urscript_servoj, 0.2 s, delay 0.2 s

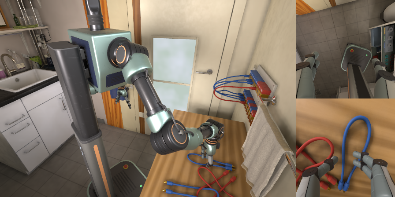R joints -19 49 91 48 -70 -44, 329 -504 814, 3 -2 -100, 70 71 0, 35, tips 0 -27 146, 12 25 147, -12 26 147. L joints -26 5 121 5 -95 107, 273 254 838, 0 0 -100, 25 -97 0, 126, tips 0 75 145, 12 -74 147, -12 -74 147. Torso joints 825. Base. Camera -244 -714 1523, 55 67 -51, 77 -64 -2
servoj([-0.3388, 0.8618, 1.5950, 0.8291, -1.2214, -0.7661]) # right
rq_move(183) # right
set_thumb([0.000, -0.027, 0.146]) # right
set_index([0.012, 0.025, 0.147]) # right
set_middle([-0.012, 0.026, 0.147]) # right
servoj([-0.4607, 0.0950, 2.1182, 0.0844, -1.6520, 1.8719]) # left
rq_move(0) # left
set_thumb([0.000, 0.075, 0.145]) # left
set_index([0.012, -0.074, 0.147]) # left
set_middle([-0.012, -0.074, 0.147]) # left
set_torso([0.825])
set_base([0.000, 0.000, 0.0000])

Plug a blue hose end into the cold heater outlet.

servoj([-0.3447, 0.9434, 1.6511, 0.8933, -1.2513, -0.6740]) # right
set_thumb([0.000, -0.027, 0.145]) # right
set_index([0.012, 0.026, 0.146]) # right
